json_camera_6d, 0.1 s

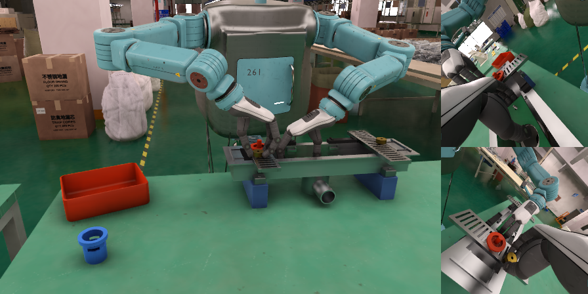R 86 9 799, 6 93 37, 99 -9 7, 17, tips 15 30 124, 21 64 125, 4 62 125. L 198 34 869, -2 93 36, 99 -2 10, 63, tips 15 -8 125, 21 -86 126, 4 -85 125. Base. Camera 438, -1 -93 -36
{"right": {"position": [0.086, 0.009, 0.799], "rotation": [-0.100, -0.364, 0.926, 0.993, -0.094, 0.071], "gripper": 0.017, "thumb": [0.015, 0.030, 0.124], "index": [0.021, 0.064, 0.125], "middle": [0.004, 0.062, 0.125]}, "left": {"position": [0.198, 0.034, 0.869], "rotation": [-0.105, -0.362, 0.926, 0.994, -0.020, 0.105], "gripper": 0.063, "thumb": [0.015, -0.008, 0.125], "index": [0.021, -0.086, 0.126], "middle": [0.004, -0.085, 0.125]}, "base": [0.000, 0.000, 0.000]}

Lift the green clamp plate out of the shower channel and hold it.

{"right": {"position": [0.086, 0.010, 0.799], "rotation": [-0.101, -0.364, 0.926, 0.993, -0.094, 0.071], "gripper": 0.018, "thumb": [0.015, 0.029, 0.124], "index": [0.021, 0.065, 0.125], "middle": [0.004, 0.063, 0.125]}, "left": {"position": [0.198, 0.034, 0.869], "rotation": [-0.105, -0.362, 0.926, 0.994, -0.020, 0.105], "gripper": 0.038, "thumb": [0.015, -0.019, 0.125], "index": [0.021, -0.075, 0.126], "middle": [0.004, -0.074, 0.125]}, "base": [0.000, 0.000, 0.000]}
